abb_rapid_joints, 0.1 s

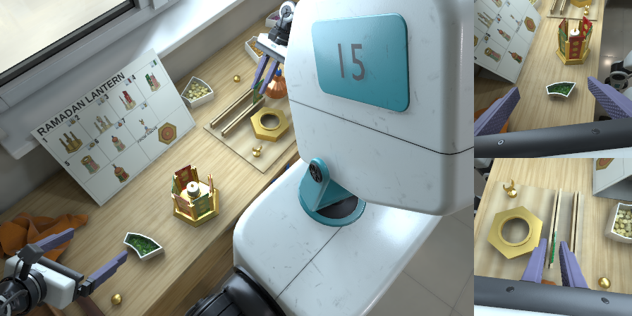R joints 70 51 -73 52 -69 87 -97, 538 -355 110, -4 53 -85, 100 7 0, 24. L joints -1 56 29 115 -80 98 -44, 384 330 243, 28 -61 -74, -91 -41 0, 128. Torso joints 386. Base. Camera 18 248 978, 37 -35 -86, -69 -72 0
T_ROB_R: MoveAbsJ [70.4,50.8,-72.8,51.6,-68.7,87.4,-97.3], vmax, fine, tool0;
T_ROB_R: g_MoveTo 24.0;
T_ROB_L: MoveAbsJ [-1.3,56.5,28.9,115.4,-79.6,97.9,-43.7], vmax, fine, tool0;
T_ROB_L: g_MoveTo 128.0;
Set_torso [386.1];
Set_base [0.0,0.0,0.0];

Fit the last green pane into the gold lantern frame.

T_ROB_R: MoveAbsJ [70.4,50.8,-72.8,51.6,-68.7,87.3,-97.3], vmax, fine, tool0;
T_ROB_R: g_MoveTo 0.0;
